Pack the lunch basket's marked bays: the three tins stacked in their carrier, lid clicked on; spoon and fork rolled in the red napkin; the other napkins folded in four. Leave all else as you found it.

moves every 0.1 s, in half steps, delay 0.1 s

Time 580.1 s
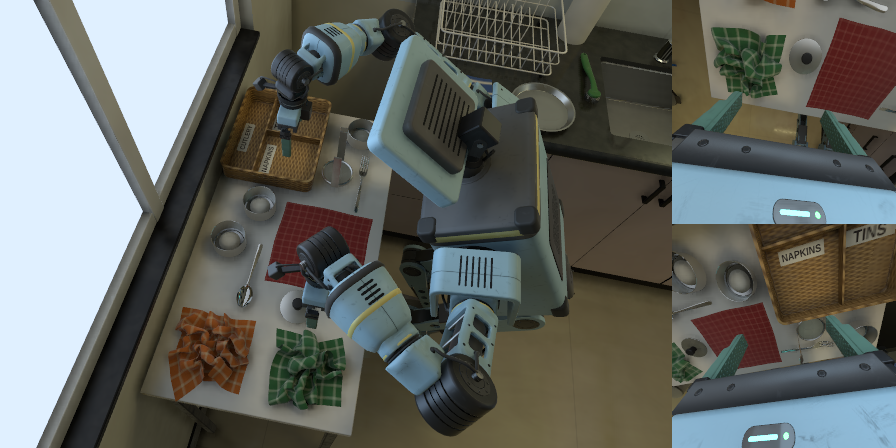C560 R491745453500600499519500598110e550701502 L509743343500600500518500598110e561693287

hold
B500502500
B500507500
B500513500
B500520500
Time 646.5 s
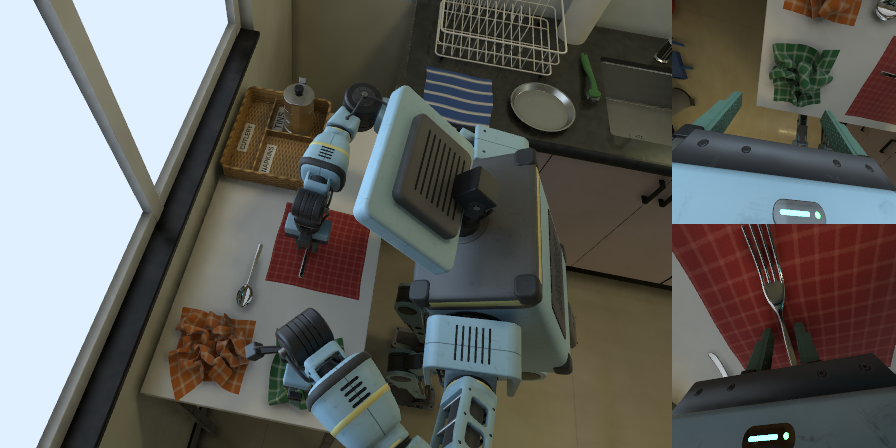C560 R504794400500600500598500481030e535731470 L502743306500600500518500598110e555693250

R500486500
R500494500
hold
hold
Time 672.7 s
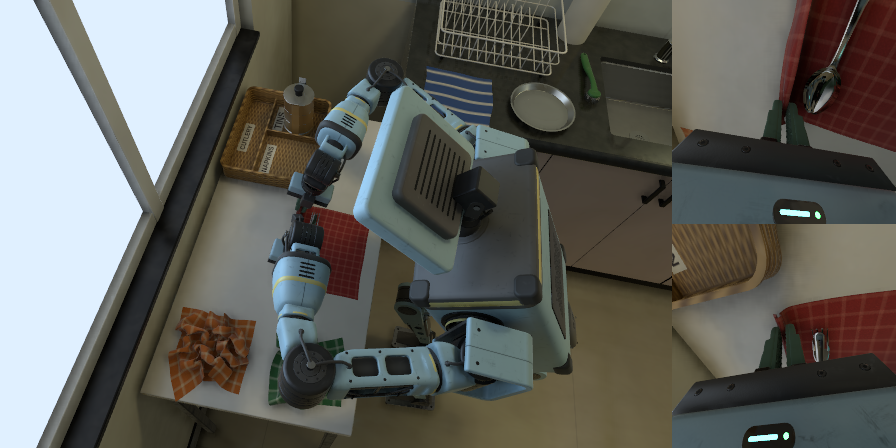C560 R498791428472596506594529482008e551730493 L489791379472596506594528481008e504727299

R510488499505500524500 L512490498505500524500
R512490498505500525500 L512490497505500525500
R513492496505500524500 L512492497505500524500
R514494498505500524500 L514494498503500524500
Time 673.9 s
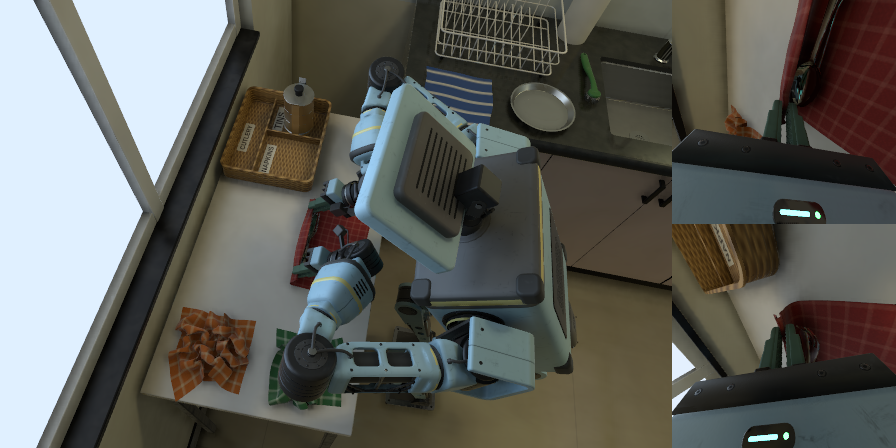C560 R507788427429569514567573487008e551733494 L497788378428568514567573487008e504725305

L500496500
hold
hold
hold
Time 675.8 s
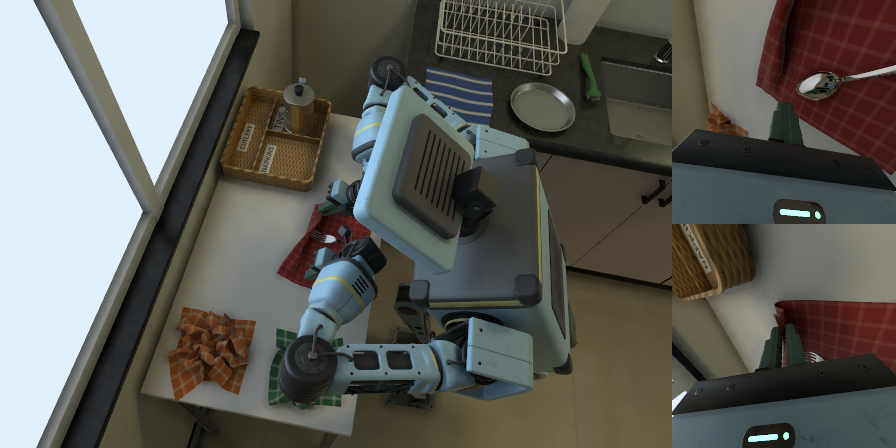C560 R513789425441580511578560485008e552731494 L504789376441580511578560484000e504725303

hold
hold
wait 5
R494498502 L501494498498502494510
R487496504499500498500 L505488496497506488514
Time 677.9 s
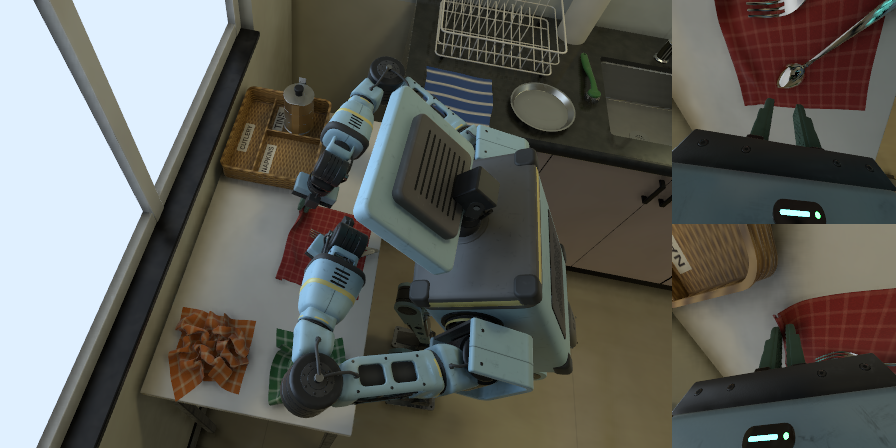C560 R499791428476597505595525481008e550730492 L511781378477597513580526445028e506721296

R486518502494500473500 L512496507492524488500
R488516503495500475500 L512496507494522487500e499500511
R490512503496500480500 L510496505495516491500e500494508
R492508502498500486512 L507496504496514495503
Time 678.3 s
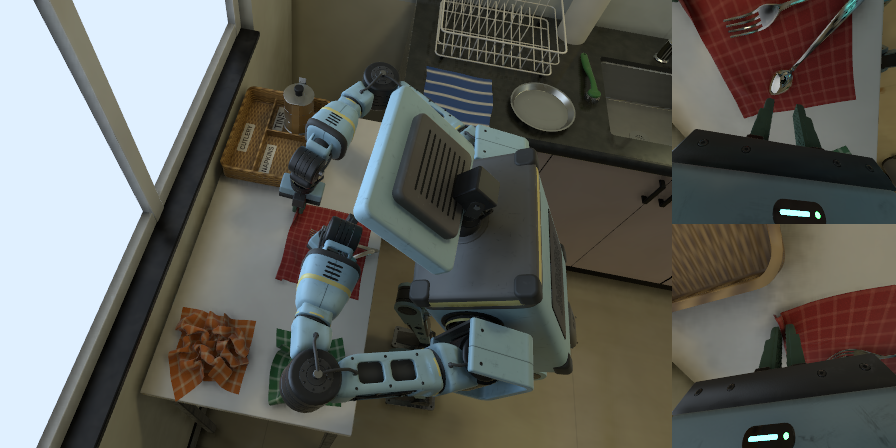C560 R496795429495600500598505481008e546733488 L513780379488599511571516432028e506721298

R496504499500500492500 L511502507496514495500
R498500501499500498521 L514508512494518495500
R496496501 L520512519493524496500
R494492502500500500511 L526514526493530496500
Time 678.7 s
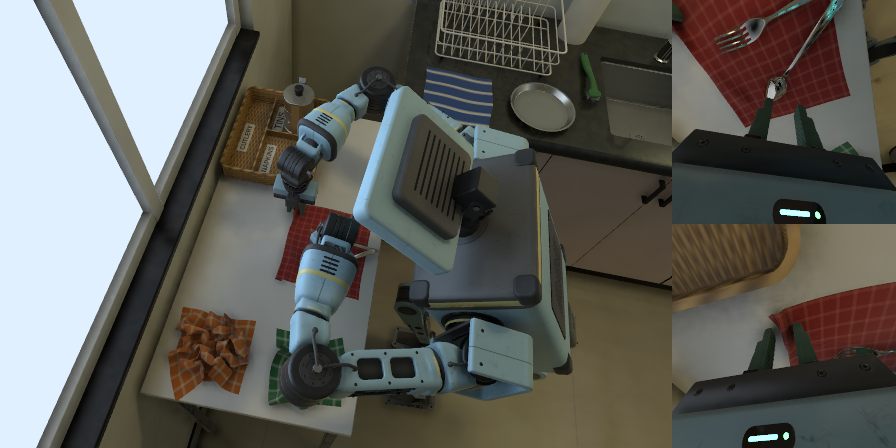C560 R495795429500600499598500481029e545733487 L516781381493599508562511423031e505722302

R492484502 L529514527492532494500
R490480503 L528516525490532495500
R495476504 L525520522491530497500
R499474504 L522526518493526496500
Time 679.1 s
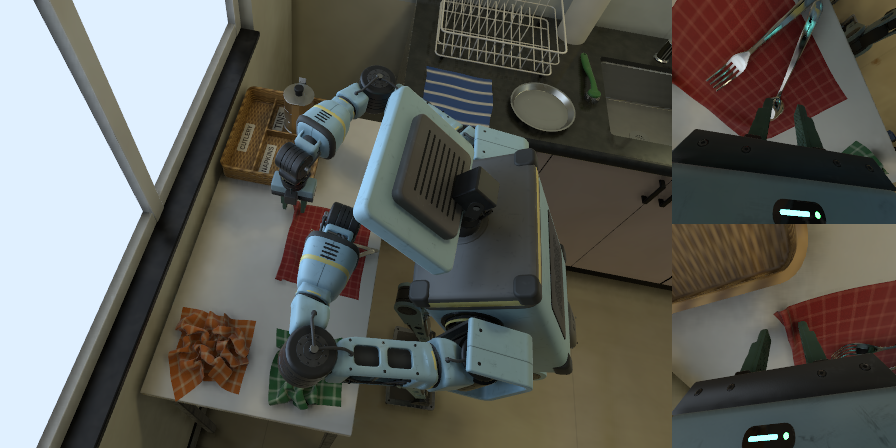C560 R493792430500600500598500481040e545732486 L522784387498600503543503410031e504725312

R502474506 L514532512497516497500
R502476506 L506536505e497512511
R502476506 L500532500500502500500e499510502
R501476504 L500522500
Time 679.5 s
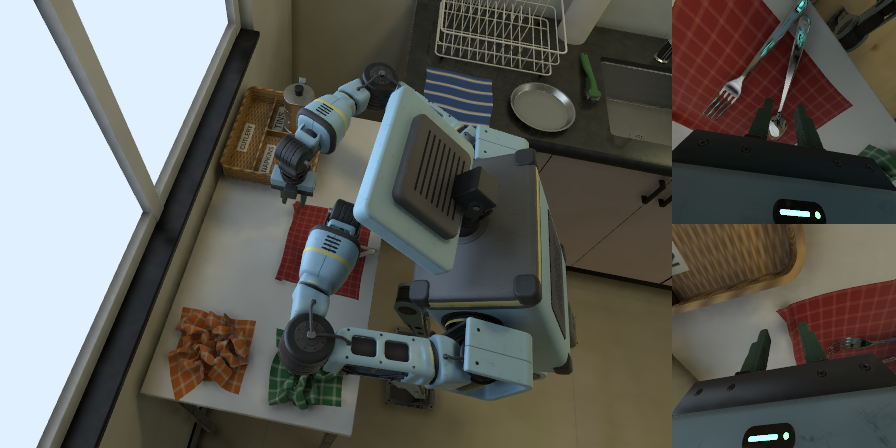C560 R493786431500600500598500481040e546729487 L525791389500600500533500406031e504728315

R499480504 L501514502
R499488502 L500508500
R501494502 L500506500
L500508500
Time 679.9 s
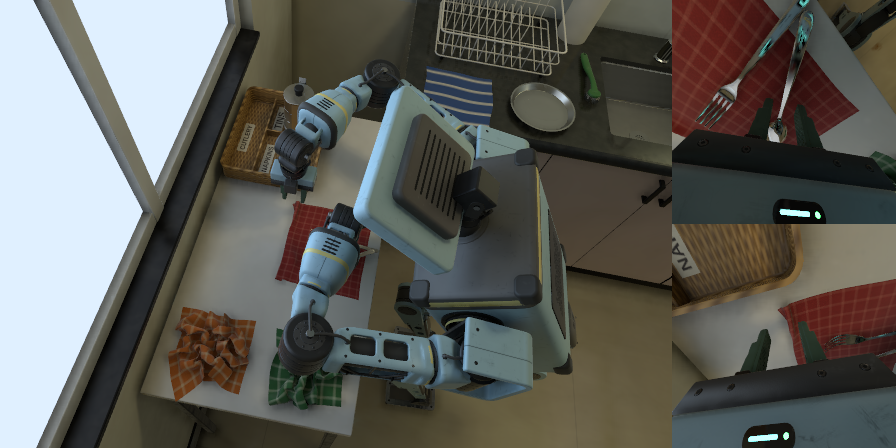C560 R493783431500600500598500481040e546728487 L525794389500600500533500406031e503729315

L500508500
R500500500
hold
hold
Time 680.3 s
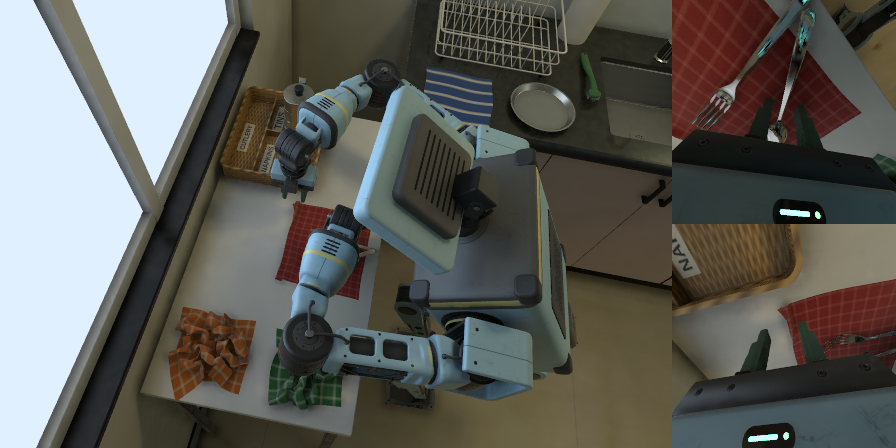C560 R494782432500600500598500481040e546728487 L525795389500600500533500406031e503730315

hold
L500500500500500500495
hold
L500500500500500500495
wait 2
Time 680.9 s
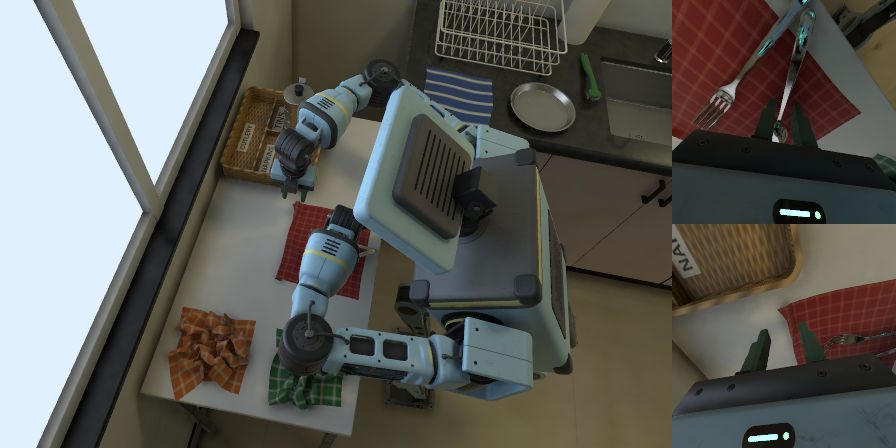C560 R494783431500600500598500481040e546728487 L525795389500600500533500406022e503730315

hold
L500500500500500500495
hold
L500500500500500500495
hold
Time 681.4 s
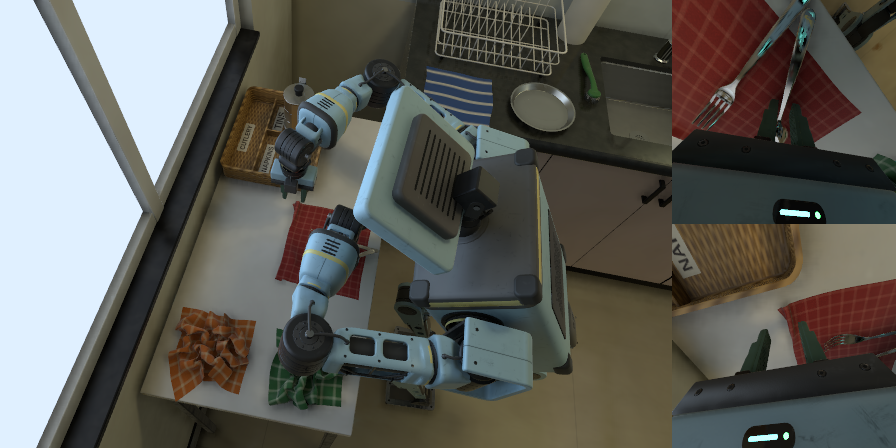C560 R494783431500600500598500481040e546728487 L525795389500600500533500406012e503730315

L500500500500500500497
hold
L500500500500500500497
hold
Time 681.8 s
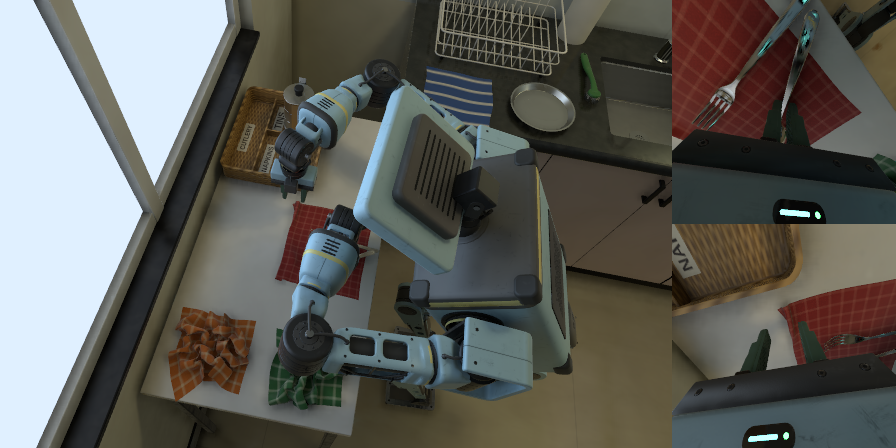C560 R494783431500600500598500481040e546728487 L525795389500600500533500406007e503730315

hold
hold
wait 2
L500486500
L500468500
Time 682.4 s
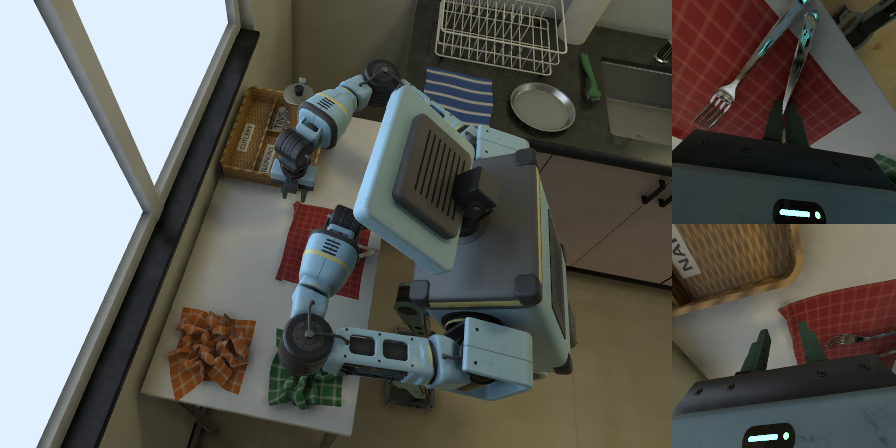C560 R494783431500600500598500481040e546728487 L525794389500600500533500406006e503729315

L500452500
R500500500500502500500 L499444496500498500500
R505498496500508500500 L490446486500488500500
R512498492500516500500 L482456474500478500500e505472469
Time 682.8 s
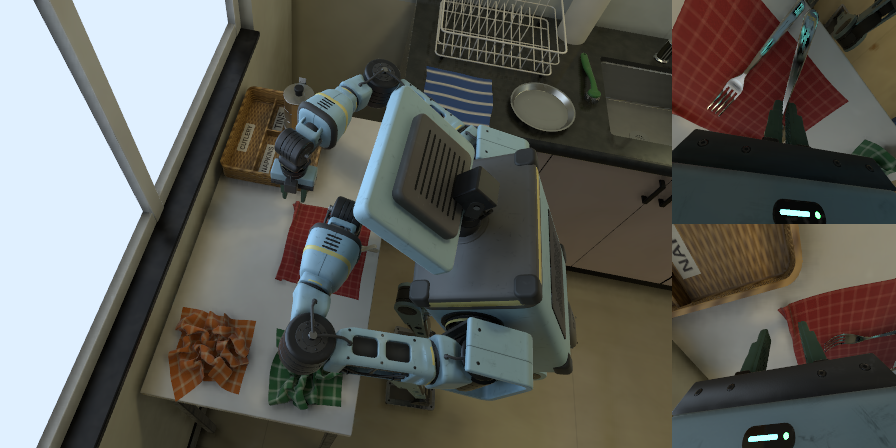C560 R494782431500600500598500478040e546728487 L524783388500600500536500407006e504724313

R520496490500526500500 L477476463500472500500e505482459
R526496488500532500497 L473490460500468500500e503492455
R528496488500534500500 L471498459500466500500e505494453
R528496488500536500500e504486501 L470498457500466500500
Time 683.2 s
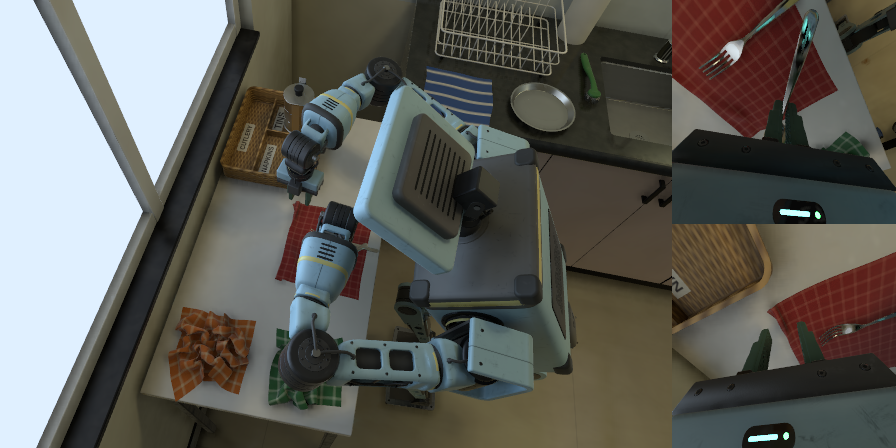C560 R499782429500600500591500458037e547726489 L518780380500600501557501418006e505721303

R528498488500536500500 L472498456499468498500
R527496486500536500500 L472496456498468499500
R527496486500534500500 L471498459498466501500
R527498486500534500497 L471498459500466500500
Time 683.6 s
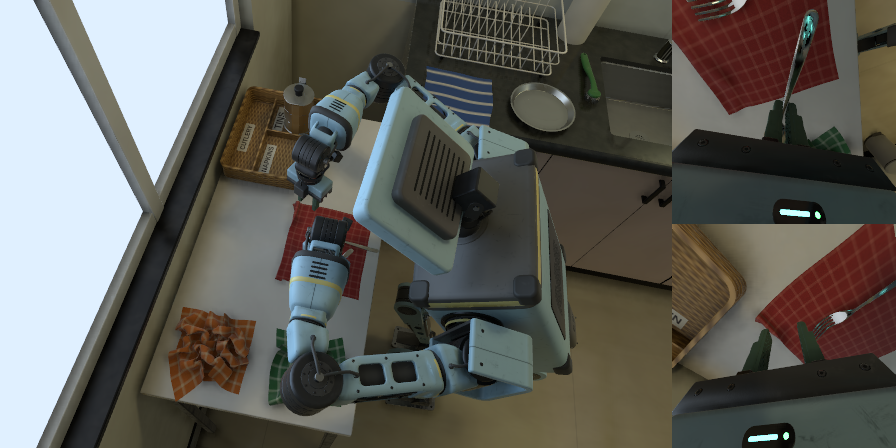C560 R505781426500600500576500435037e549724489 L512779370500600500575500434006e507721293

R528498483500536500497 L473498458500468500500
R530500481500536500500 L473498458500466500500
R528500481500534500500 L471498459500466500500e513498461
R528500481500534500500 L471498459500466500500e515498458
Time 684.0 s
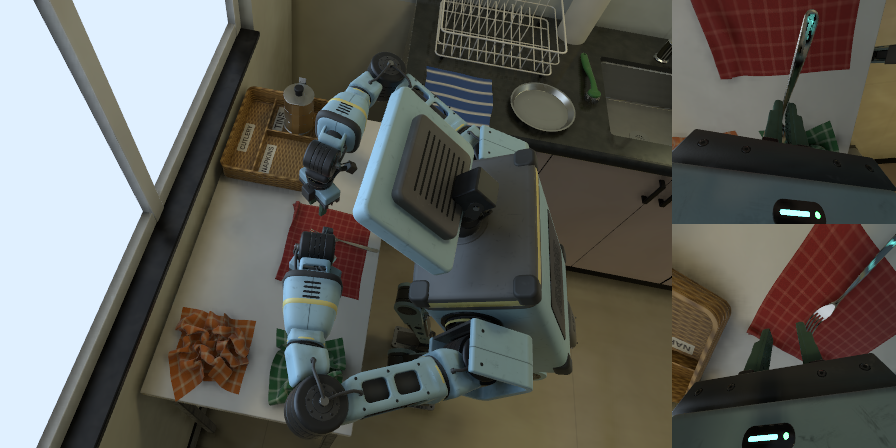C560 R511781422500600500557500418034e549723489 L506779361500600500589500455006e509722284

R529500477500536500500 L471498459498466501500e515496460
R530504474500536500500 L473500458498468501500
R530504474500536500500 L478498467500474500500
R530504474500534500500 L485498477500484500500
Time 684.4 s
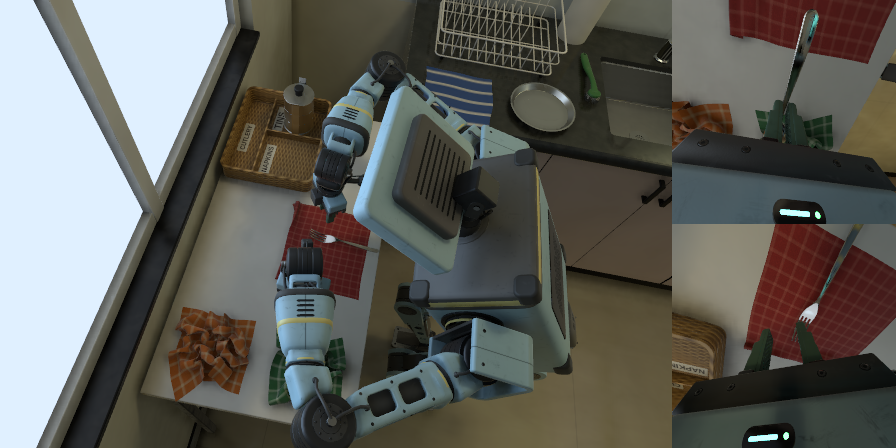C560 R517781417500600500533500405034e548721487 L500779353500600500597500477006e512722276

R529506472500534500500 L493498490500492500500
R531506472500536500500
R531506472498536501500e493484483 L500500500
R531506472498536501500e492484481
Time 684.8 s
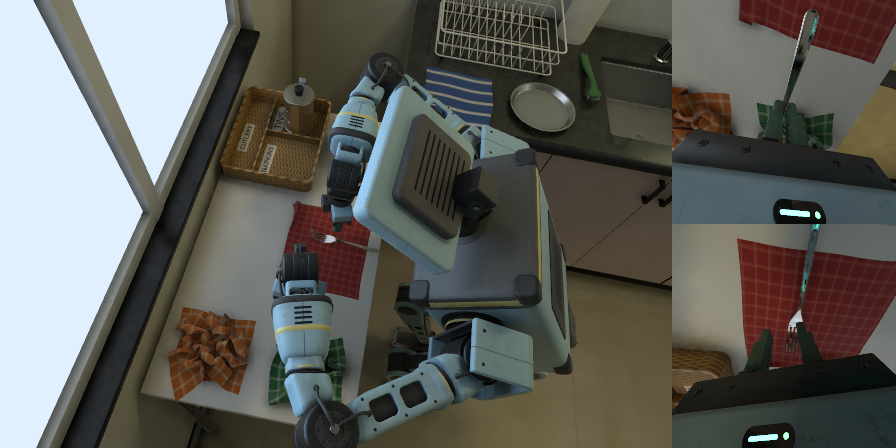C560 R524782411499600500507500400034e546719484 L499779351500600500598500481006e513722275

R531508472499536498500
R529514472499534498500
R523534479500526500500
R514550485500516500500
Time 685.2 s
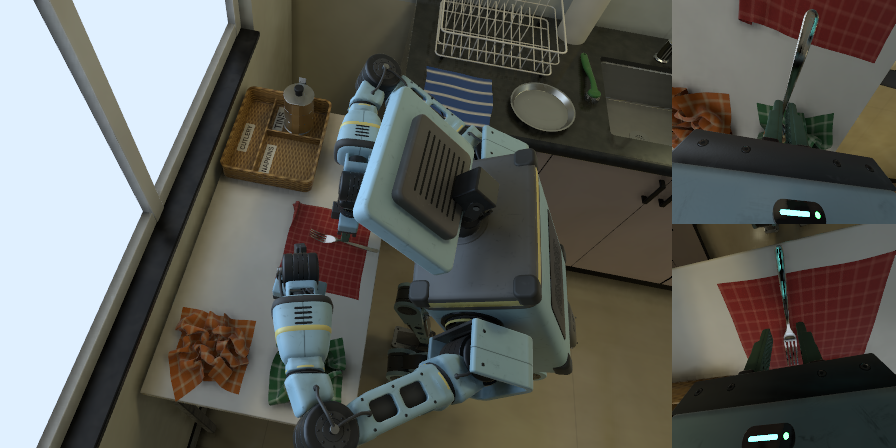C560 R530786405500600500483500401034e543719480 L499779351500600500598500481006e513722275

R507548494500508500500
R501536498
R500520500
R500510500
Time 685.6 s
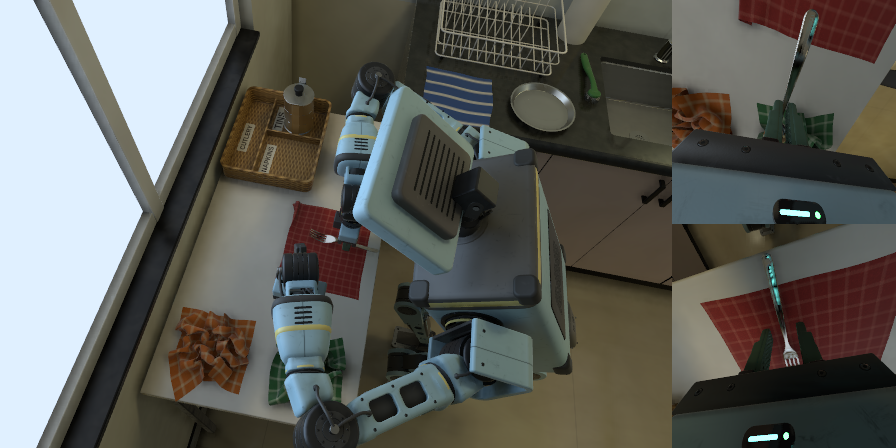C560 R531794404500600500480500402034e541723479 L499779351500600500598500481006e513722275

R498508501
R500508500
R500506500
R500504500
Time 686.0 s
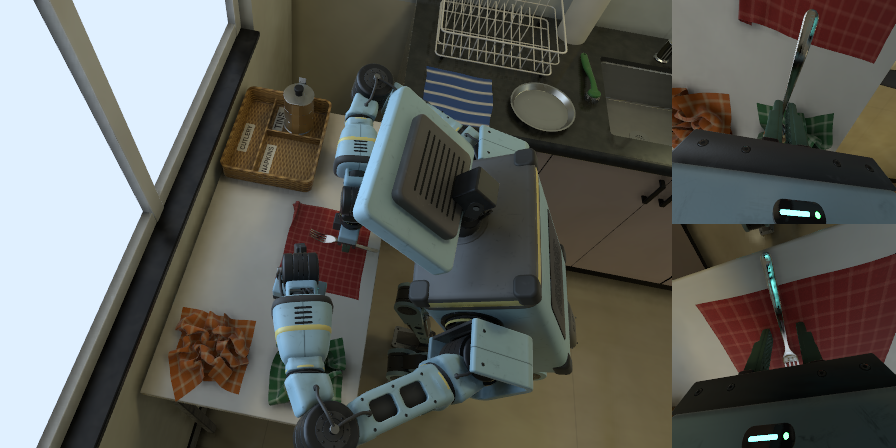C560 R531796404500600500480500402034e541724479 L499779351500600500598500481006e513722275

hold
hold
hold
R500500500500500500495
hold
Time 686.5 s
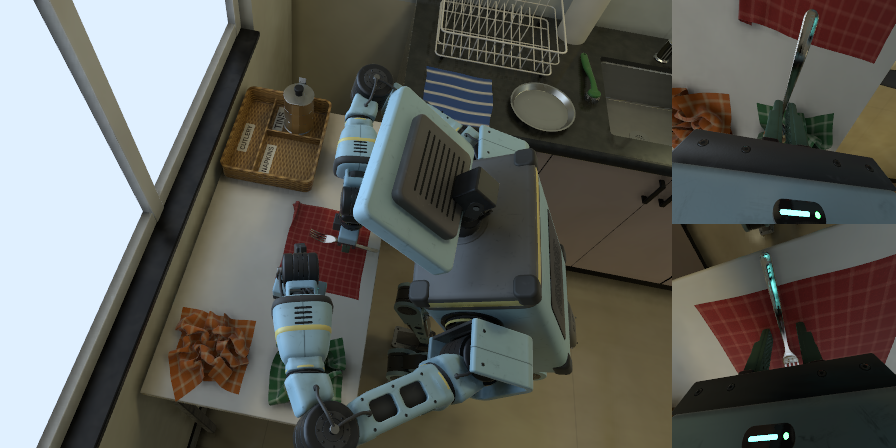C560 R531796404500600500480500402030e541724479 L499779351500600500598500481006e513722275

R500500500500500500495
hold
R500500500500500500495
hold
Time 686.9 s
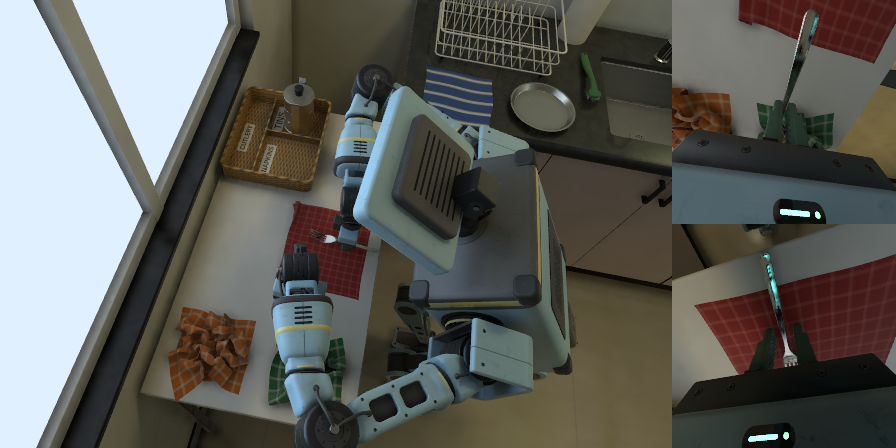C560 R531796404500600500480500402020e541724479 L499779351500600500598500481006e513722275

hold
hold
R500500500500500500495
hold
R500500500500500500495
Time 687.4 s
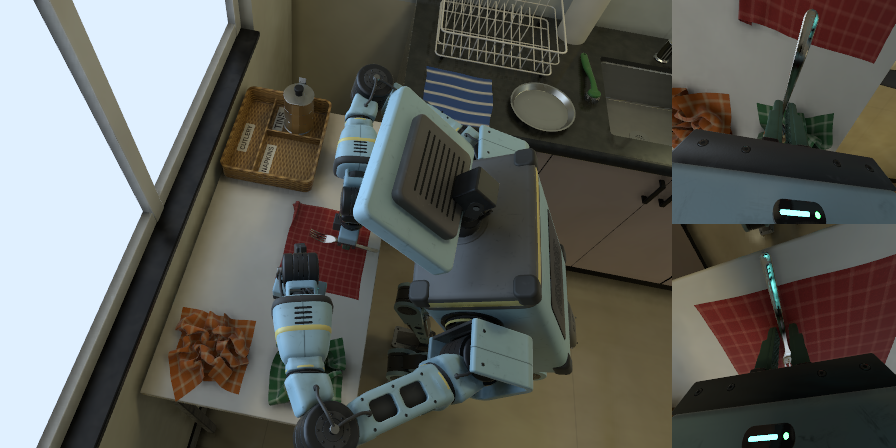C560 R531796404500600500480500402015e541724479 L499779351500600500598500481006e513722275

hold
R500500500500500500497
hold
hold
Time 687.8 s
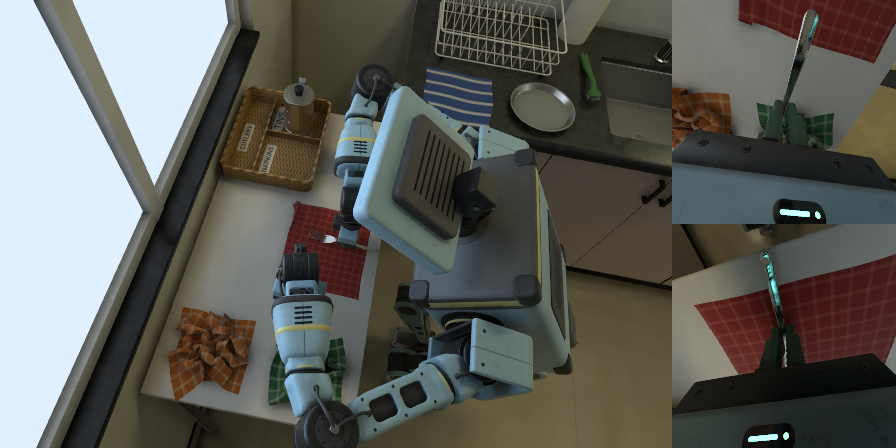C560 R531796404500600500480500402007e541724479 L499779351500600500598500481006e513722275

R500500500500500500497
hold
hold
R500490500
R500480500
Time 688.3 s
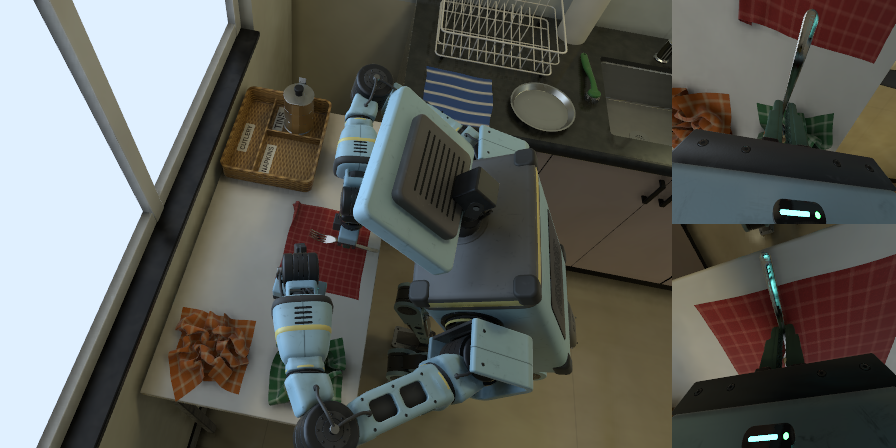C560 R531796404500600500480500402007e541724479 L499779351500600500598500481006e513722275

R498470501500494500500
R494466500500486500500
R489472499500476500500
R487486498500470500500e500490494
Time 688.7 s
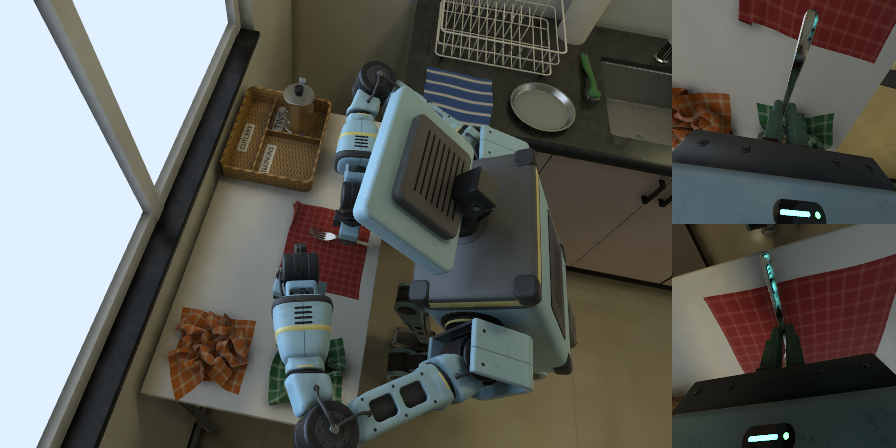C560 R530789404500600500487500401007e542721479 L499779351500600500598500481006e513722275

R487494498500466500500
R485496498500466500500
R485498498500466500500
R485500498500466500500
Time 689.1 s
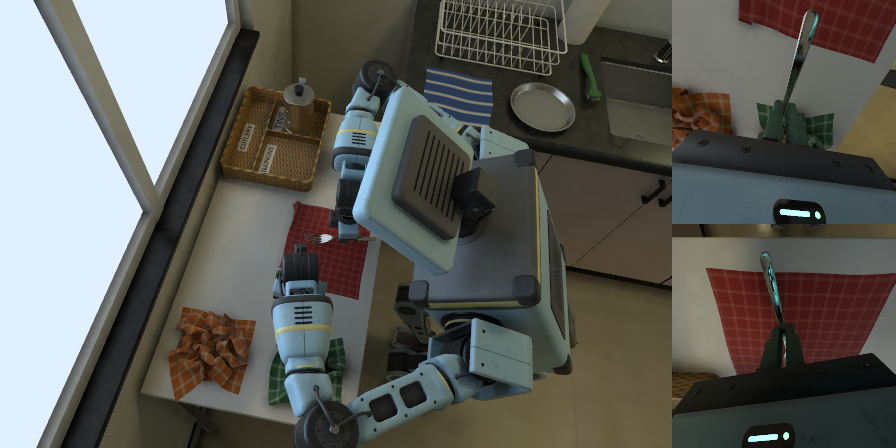C560 R527788404500600500512500401007e541721478 L499779351500600500598500481006e513723275

R485498498500466500500
R485498498500466500500
R484498496500466500500
R484498496500466500500
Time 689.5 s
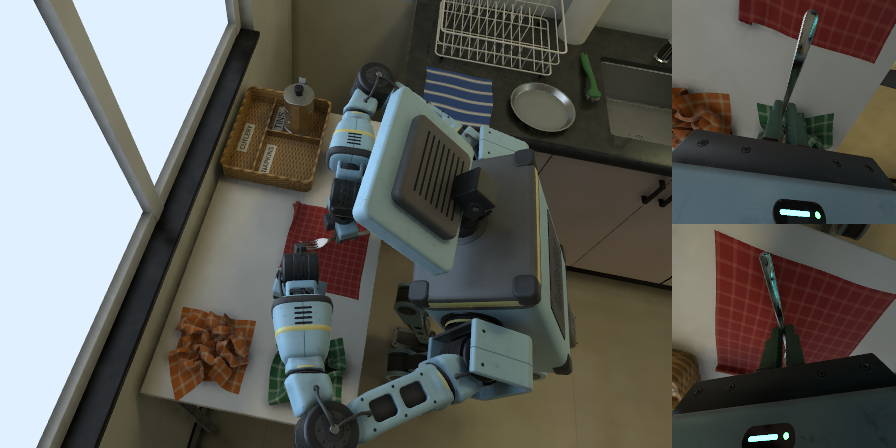C560 R524788404500600500537500407007e540723478 L499779351500600500598500481006e513723275

R487498498500466500500
R487500500500466500500e498496494
R485500498500466500500e496500493
R485498498500466500500e497502497
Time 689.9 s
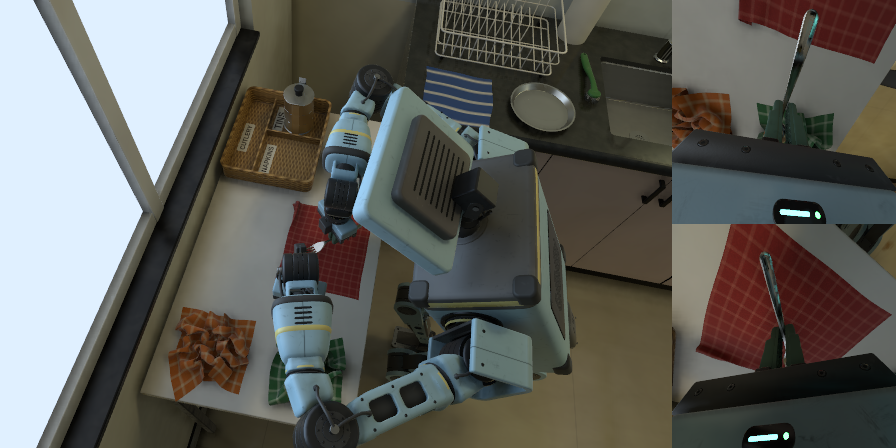C560 R520788403500600500559500420007e540723477 L499779351500600500598500481006e513722275

R485498498500466500500
R485502498500464500500
R485500498500466500500
R487502500500466500500
